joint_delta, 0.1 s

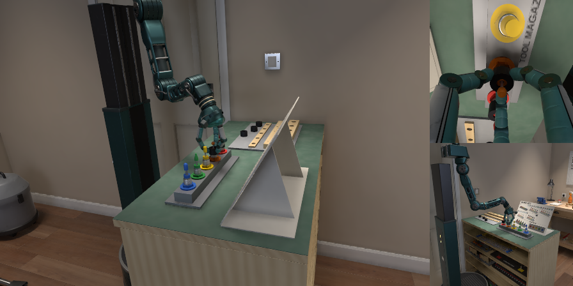R joints 32 10 97 8 -68 168, 445 -212 947, 0 0 -100, -94 34 0, 27, tips 0 -21 151, 19 11 152, -19 11 151. Torso joints 831. Base. Camera 905 -1141 1332, -41 85 -33, 91 42 -7

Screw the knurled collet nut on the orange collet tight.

R498498506492497510485t500514493i483490490m517490490 B500500500
